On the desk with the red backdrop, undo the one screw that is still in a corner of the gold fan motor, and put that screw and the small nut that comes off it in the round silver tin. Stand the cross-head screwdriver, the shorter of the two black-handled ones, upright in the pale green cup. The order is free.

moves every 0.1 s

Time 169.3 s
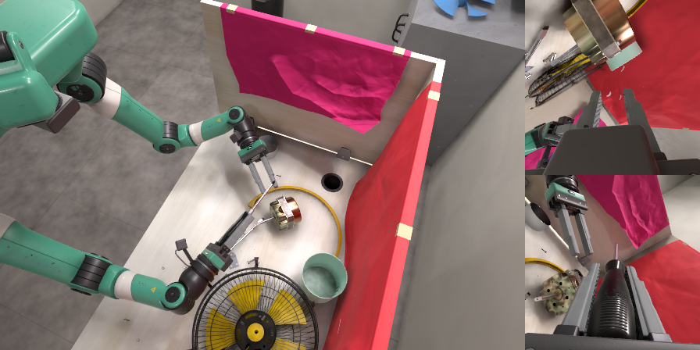C559 R488693334562492578541419459032e391703300 L501707359538515409587461530028e420709408

R504491498503500498500 L488478484460501548500
R501496499 L488478484460503548500
L488478484461506548500
L488478485461508548500
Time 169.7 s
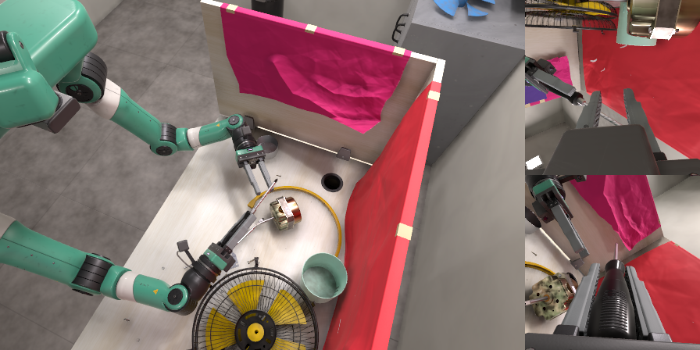C559 R489691334562489578540419457032e392702300 L498701355534494406592521532028e417711407

R500500500 L488478486461510548500
L489479488462511548500
L490480488463513546500
L494482485469512539500
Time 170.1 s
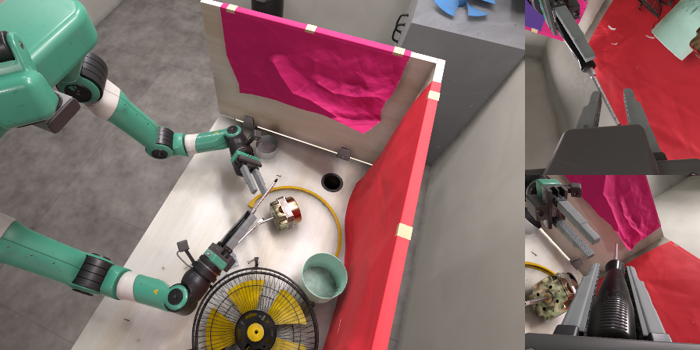C559 R489691334562489578540419457032e392702300 L494694350532473409571570504028e414712405

L499483480476510530500
L505483474485506518500
L509484471
L509487473
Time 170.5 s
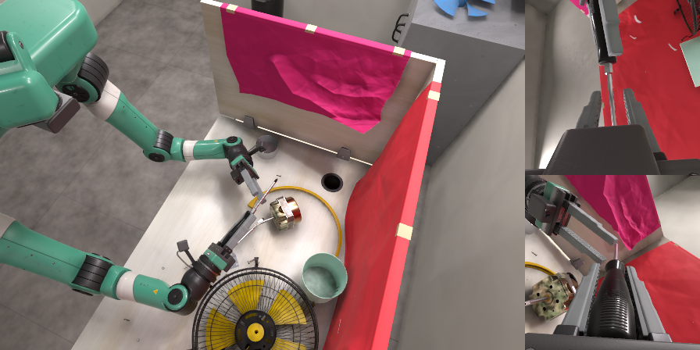C559 R489691334562489578540419457032e392702300 L495689344533463413550585483028e414712402

L508491479499500501472
L505494487
hold
hold
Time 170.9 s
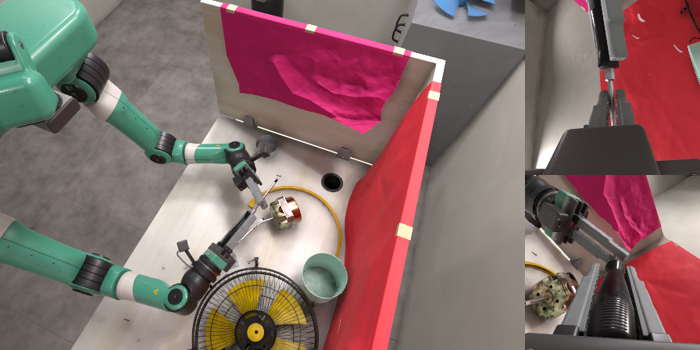C559 R489691334562489578540419457032e392702300 L497687339533462414549585482006e416711400

hold
hold
R500500501500500500516
hold
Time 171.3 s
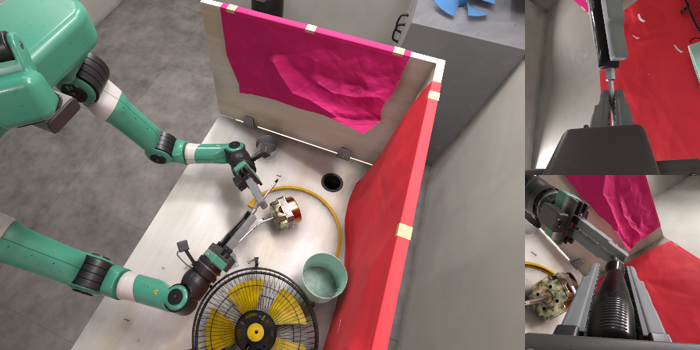C559 R489691334562489578540419457032e392702300 L497687338533462413549585482006e417711400

hold
hold
hold
hold
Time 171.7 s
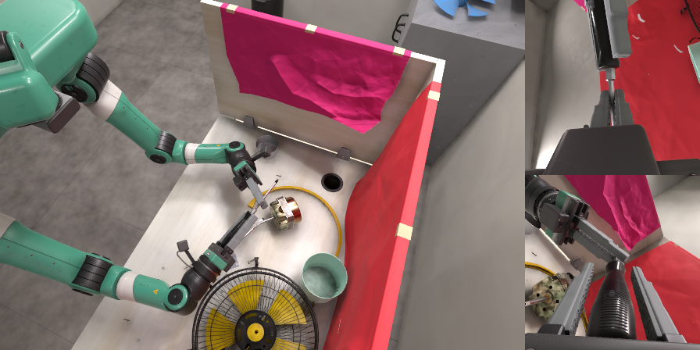C559 R489691334562489578540419457048e392702300 L497687338533462413549585482006e417711400

hold
hold
hold
hold
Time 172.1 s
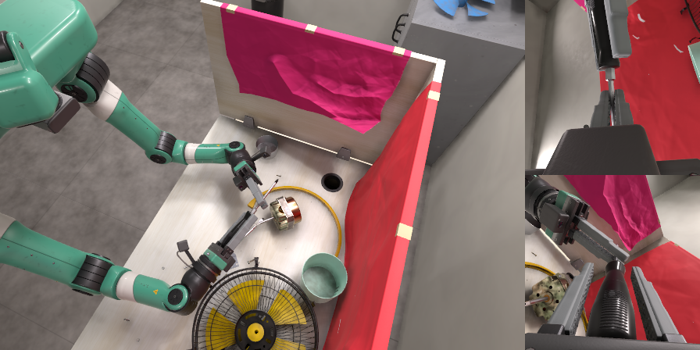C559 R489691334562489578540419457048e392702300 L497687338533462413549585482006e417711400

hold
hold
hold
hold
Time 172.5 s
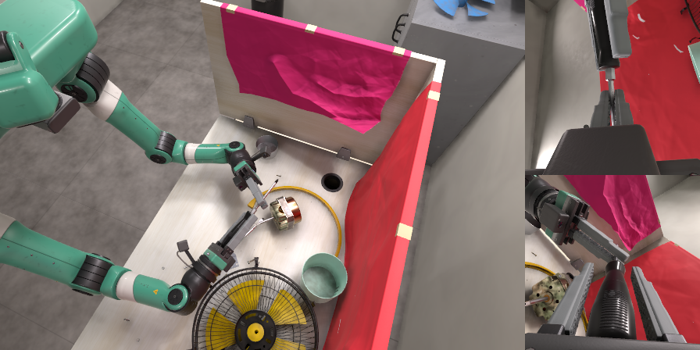C559 R489691334562489578540419457048e392702300 L497687338533462413549585482006e417711400

hold
hold
hold
hold
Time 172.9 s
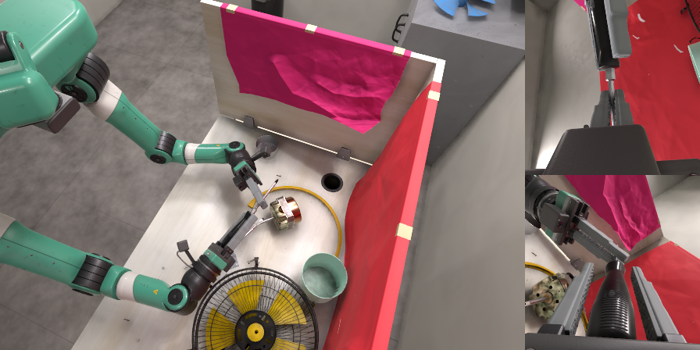C559 R489691334562489578540419457048e392702300 L497687338533462413549585482006e417711400

hold
hold
hold
hold
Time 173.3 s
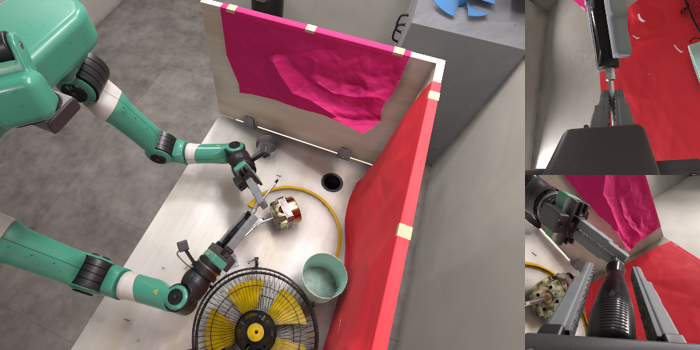C559 R489691334562489578540419457048e392702300 L497687338533462413549585482006e417711400

hold
hold
hold
hold
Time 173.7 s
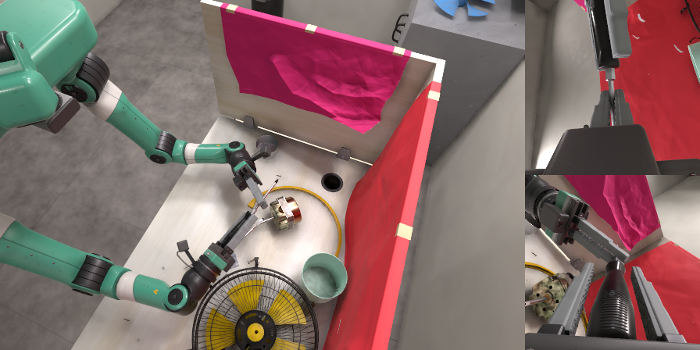C559 R489691334562489578540419457048e392702300 L497687338533462413549585482006e417711400

hold
hold
hold
hold
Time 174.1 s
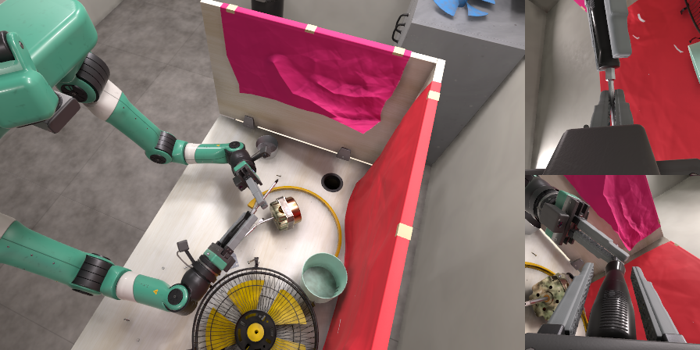C559 R489691334562489578540419457048e392702300 L497687338533462413549585482006e417711400

hold
hold
hold
hold
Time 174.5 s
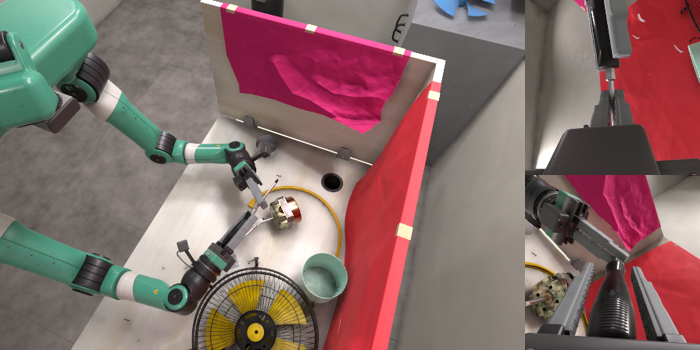C559 R489691334562489578540419457048e392702300 L497687338533462413549585482006e417711400

hold
hold
hold
hold
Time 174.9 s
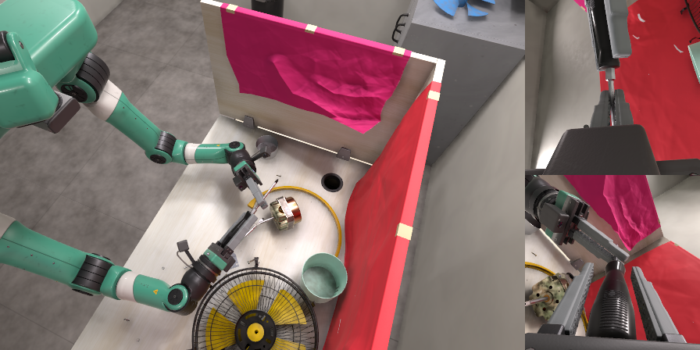C559 R489691334562489578540419457048e392702300 L497687338533462413549585482006e417711400

hold
hold
hold
hold
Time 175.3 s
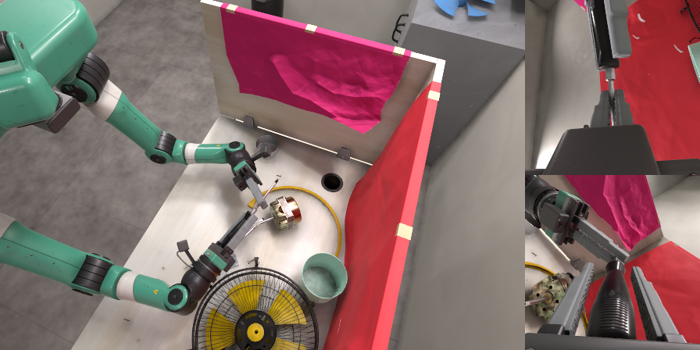C559 R489691334562489578540419457048e392702300 L497687338533462413549585482006e417711400

hold
hold
hold
hold
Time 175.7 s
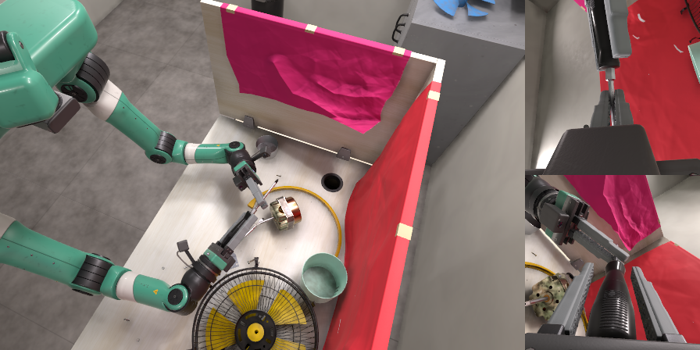C559 R489691334562489578540419457048e392702300 L497687338533462413549585482006e417711400

hold
hold
hold
hold
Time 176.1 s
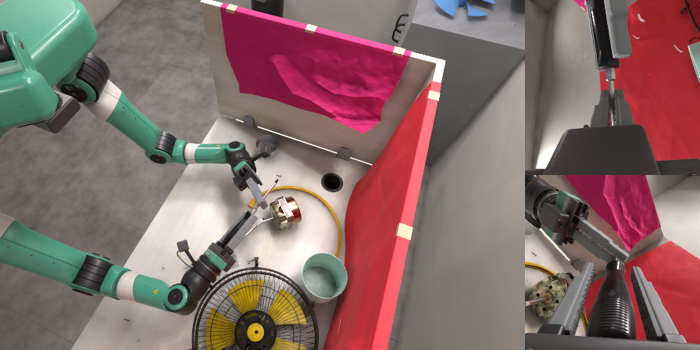C559 R489691334562489578540419457048e392702300 L497687338533462413549585482006e417711400

hold
hold
hold
hold
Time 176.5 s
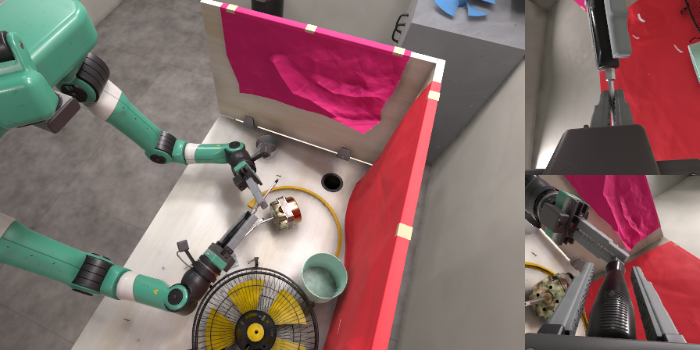C559 R489691334562489578540419457048e392702300 L497687338533462413549585482006e417711400

hold
hold
hold
hold
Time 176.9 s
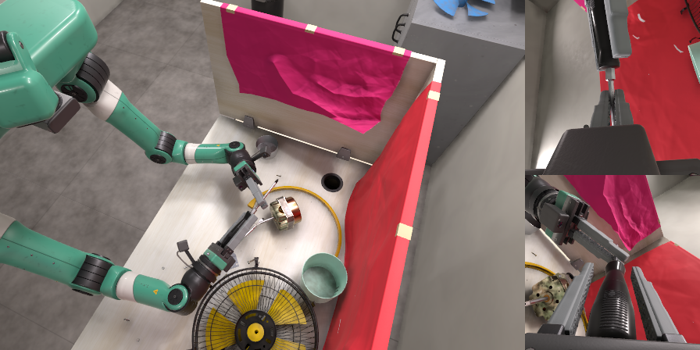C559 R489691334562489578540419457048e392702300 L497687338533462413549585482006e417711400

R496499499
R491497498
R478492496
R466486494 L500500499501500500500
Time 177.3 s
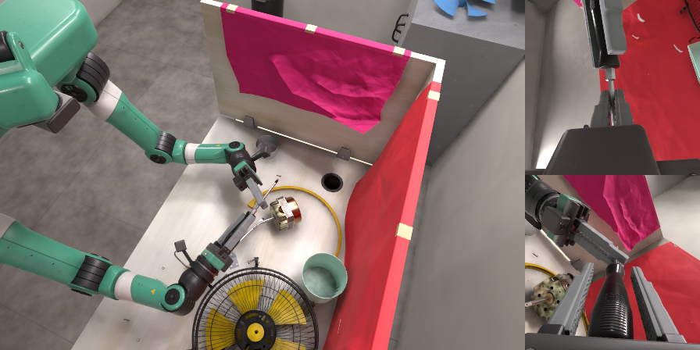C559 R486690333562489578540419457048e390703300 L497687338533463413549585482006e417711400

R454480495 L504499495503500498500
R449477496 L509496489508500496500
R455479498 L520492478515500491500
R466484499500499499500 L529487468522500487500
